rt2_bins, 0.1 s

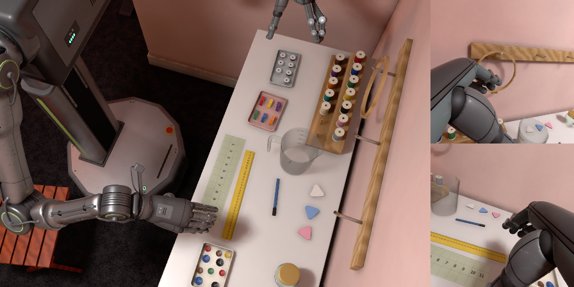R 566 -330 1000, 19 36 -92, 98 -2 19, 114, tips 18 -13 147, 25 124 148, 5 125 149, -15 125 145, -33 123 122. L 701 167 1216, 19 -73 -66, -96 0 -28, 114, tips 18 13 147, 25 -124 148, 5 -124 149, -15 -125 145, -33 -123 122. Camera 793 -599 2208, -17 36 -92, 94 34 -5

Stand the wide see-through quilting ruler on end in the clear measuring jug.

0 127 134 116 120 125 139 0 128 128 128 128 128 128 128 128 128 128 128 128 128 128 128 128 128 128 128 128 128 0 128 128 128 128 128 128 128 128 128 128 128 128 128 128 128
